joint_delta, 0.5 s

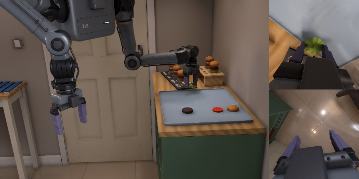R joints -46 123 10 122 -44 0 138, 352 -402 1045, 0 0 -100, 0 -100 0, 94. L joints -4 6 34 100 40 -102 -91, 300 530 915, 0 0 -100, -31 -95 0, 55. Torso joints 584. Base. Camera 1095 -907 1460, -62 71 -33, 76 64 -6

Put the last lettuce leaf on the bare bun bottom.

L519513677453458511390499 B500500500
